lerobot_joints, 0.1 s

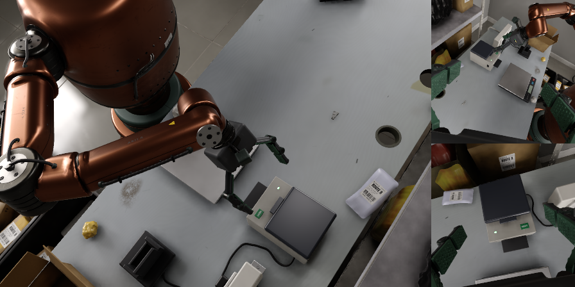R joints 102 62 -79 98 -107 71 63, 706 -150 1002, 60 0 -80, 0 -100 0, 135. L joints 85 76 -30 71 -50 95 -37, 577 257 1326, 20 -79 -58, -96 -29 6, 138. Torso joints 304. Camera 861 -358 1877, -33 24 -91, 79 60 -13
{"right_j1.pos": 101.5, "right_j2.pos": 62.3, "right_j3.pos": -79.0, "right_j4.pos": 98.4, "right_j5.pos": -107.5, "right_j6.pos": 70.6, "right_j7.pos": 63.2, "right_grip.pos": 98, "left_j1.pos": 85.0, "left_j2.pos": 76.4, "left_j3.pos": -29.6, "left_j4.pos": 71.5, "left_j5.pos": -49.9, "left_j6.pos": 94.8, "left_j7.pos": -36.5, "left_grip.pos": 100, "t1.pos": 304.0}

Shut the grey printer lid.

{"right_j1.pos": 102.1, "right_j2.pos": 62.8, "right_j3.pos": -78.6, "right_j4.pos": 99.1, "right_j5.pos": -106.7, "right_j6.pos": 71.5, "right_j7.pos": 63.2, "right_grip.pos": 100, "left_j1.pos": 85.0, "left_j2.pos": 76.4, "left_j3.pos": -29.6, "left_j4.pos": 71.5, "left_j5.pos": -50.0, "left_j6.pos": 94.8, "left_j7.pos": -36.5, "left_grip.pos": 100, "t1.pos": 303.9}
